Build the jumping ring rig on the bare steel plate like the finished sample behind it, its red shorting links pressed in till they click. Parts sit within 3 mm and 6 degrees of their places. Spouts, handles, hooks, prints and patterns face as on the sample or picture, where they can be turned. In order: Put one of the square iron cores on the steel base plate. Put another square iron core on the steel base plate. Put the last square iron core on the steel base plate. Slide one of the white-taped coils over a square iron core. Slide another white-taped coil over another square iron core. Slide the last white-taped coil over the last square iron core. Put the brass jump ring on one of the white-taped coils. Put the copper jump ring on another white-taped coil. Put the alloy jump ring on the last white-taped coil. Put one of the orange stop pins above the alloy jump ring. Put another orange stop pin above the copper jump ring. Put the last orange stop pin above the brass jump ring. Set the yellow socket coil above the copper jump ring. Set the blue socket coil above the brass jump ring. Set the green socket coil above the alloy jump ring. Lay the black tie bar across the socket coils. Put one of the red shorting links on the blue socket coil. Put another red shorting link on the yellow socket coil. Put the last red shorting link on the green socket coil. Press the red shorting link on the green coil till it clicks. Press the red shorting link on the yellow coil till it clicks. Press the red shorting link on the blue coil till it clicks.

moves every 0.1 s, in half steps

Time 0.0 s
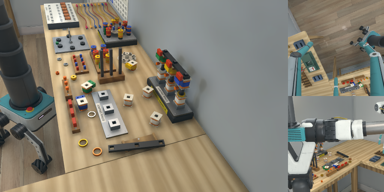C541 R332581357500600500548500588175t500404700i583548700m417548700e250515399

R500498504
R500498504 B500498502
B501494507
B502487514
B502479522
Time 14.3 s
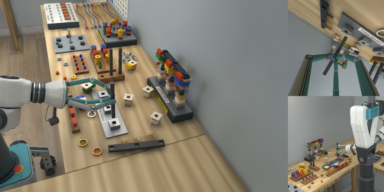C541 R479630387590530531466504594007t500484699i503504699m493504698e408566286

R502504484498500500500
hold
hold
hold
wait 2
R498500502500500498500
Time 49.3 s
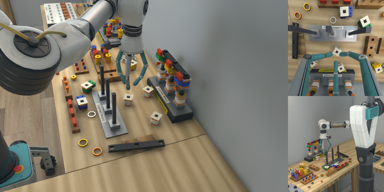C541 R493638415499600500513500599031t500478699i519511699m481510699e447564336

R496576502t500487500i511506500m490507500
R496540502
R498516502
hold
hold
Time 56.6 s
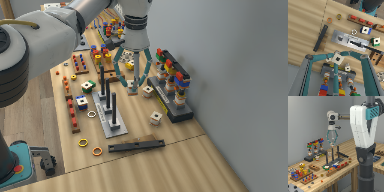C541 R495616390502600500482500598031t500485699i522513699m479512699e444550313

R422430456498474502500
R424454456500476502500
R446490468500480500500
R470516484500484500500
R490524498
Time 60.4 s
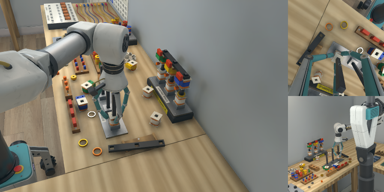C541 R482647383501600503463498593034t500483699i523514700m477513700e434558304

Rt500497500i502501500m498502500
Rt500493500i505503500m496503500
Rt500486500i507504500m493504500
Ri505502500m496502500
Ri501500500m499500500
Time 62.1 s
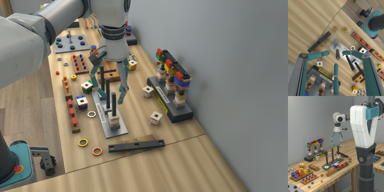C541 R483620383501600502447499584051t500468699i527516700m472516700e438547301

R556450516498460500500
R578498522498460500500
R590544526498464500500
R594570526498468500500
R592582526498474498500
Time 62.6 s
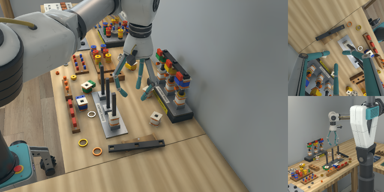C541 R501624388500600501426499567051t500468699i527516700m472516700e444549312

R590586524498478498500
R586588522500478498500
R578588522500476498500t500499500i501500500m499500500
R562576516500476496500
R540560512498478496500
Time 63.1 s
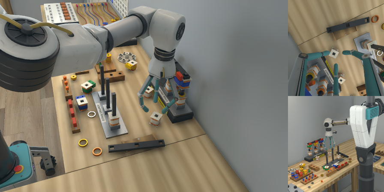C541 R518642392499600501415499553053t500468699i528516700m472516700e449556330

R520536506498484496500
hold
hold
R496498500
hold
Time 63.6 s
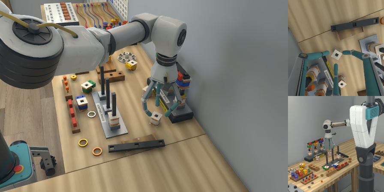C541 R520645392500600500413501549053t500467699i528516700m472516700e449557334

hold
hold
R496516500
R496532500
R496546500
R498542502502500500500
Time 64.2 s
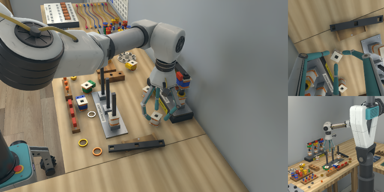C541 R520651392500600500413500549053t500467699i528516700m472516700e449559335

R498526502
hold
R496500500500500500500
R496498500t500503500i497498500m503498500
Rt500505500i495497500m505497500
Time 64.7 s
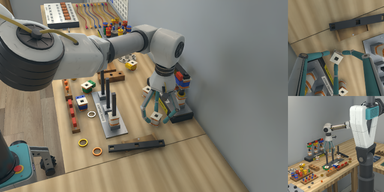C541 R519654392500600500413500549049t500469699i527515700m473515700e448561336

Rt500505500i495497500m505497500
Rt500505500i495497500m505497500
Rt500505500i495497500m505497500
Rt500505500i495497499m501499499
Rt500505500i499500499m501500499
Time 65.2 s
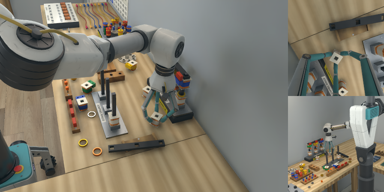C541 R519654392500600500413500549036t500478699i522511700m477512700e448561336

Rt500505500
Rt500501499i496499499m504499499
Rt500503499i491495498m508495498
Rt500502499m507496498
Ri493496498
Ri493497498m507498498
hold
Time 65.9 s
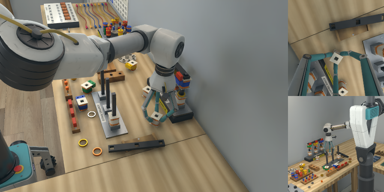C541 R519654392500600500413500549034t500479699i521511699m477512699e448561336

hold
R498472502500496500500
R496446502500490500500
R494424502500480500500
R486418502500470500500
R468416508500462500500e506464464
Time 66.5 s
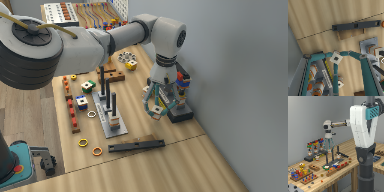C541 R519644393500600500408500540034t500479699i521511699m477512699e449557333

R446414512500460500500t500504499i492498498m508498498e502464454
R424414518500460500500i491497498m509498498e498466448
R408414522500462502500
R400418524500464502500
R396420526500464502500
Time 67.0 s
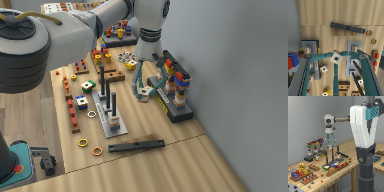C541 R504627396500600500401500512033t500480699i521511700m478512699e449550322

R396422526500466502500
R396422526500466502500
R396424526500466502500
R400430524500466502500
R414448520500464502500
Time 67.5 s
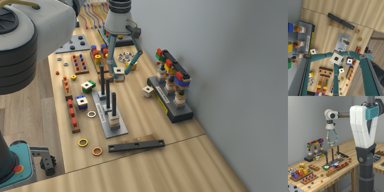C541 R483611401500600501401500487033t500480699i521511700m478512699e448546316

R436468516500462502500
R464498510500468502500
R484518504500476502500
R494522502
hold
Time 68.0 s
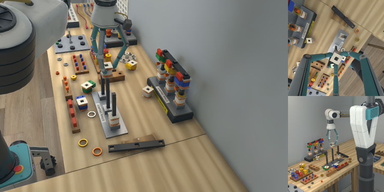C541 R475610403499600501406499466033t500480699i521511700m478512699e448546316

Ri491498498
hold
hold
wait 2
R498500500
R498502502
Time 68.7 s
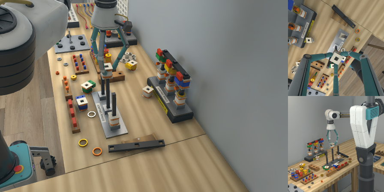C541 R475611403499600501406499466033t500480699i521512700m478512699e448546316

R500506502
R500508502500498500500
R500508502
R498508502
R498506502
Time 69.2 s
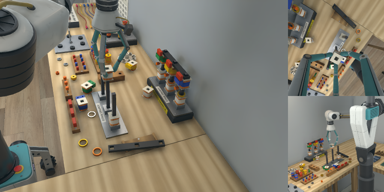C541 R475613403499600501406499465033t500480699i521512700m478512699e447547316

R496506502
R496508502
R496508502
R498506500
R498502500
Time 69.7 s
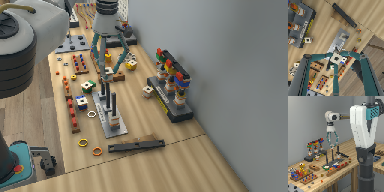C541 R475615403499600501406499465033t500480699i521512700m478512699e447548316

hold
hold
hold
R496524502
R496552502
R496586502
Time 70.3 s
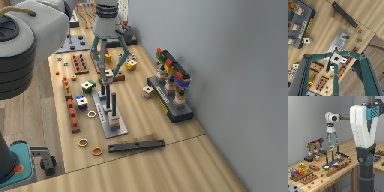C541 R475619403499600501406499465033t500480699i521512700m478512699e447549316

R498600502
R498610500
R496610500
R496594500500500498500
R496572500t500502500i493498498m507499499
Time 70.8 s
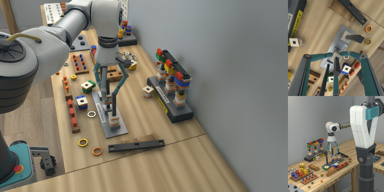C541 R475642403498600500406498465033t500480699i521512700m478512699e443558318

R498540500t500501500i497499500m502500500
Rt500499500i501500500m499500500
Ri501501500m499500500
Rt500498500i502501500m499501500
Rt500497500i502501500m498501500
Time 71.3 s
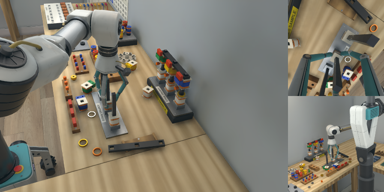C541 R475647403499600500406499465037t500479699i523513700m476513700e443560319

Rt500492500i504503500m496503500
Rt500491500i504503499m495503499
Rm498502499
Rm501500500
hold
hold
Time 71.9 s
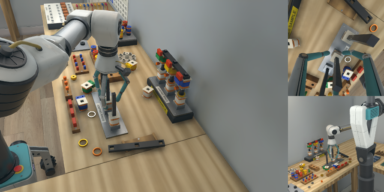C541 R475647403499600500406499465050t500469699i527516699m473516699e443560319

R498478502
R498456502500502500500
R498422502500512500500
R498400500498524500500
R498380500498534500500e516454488
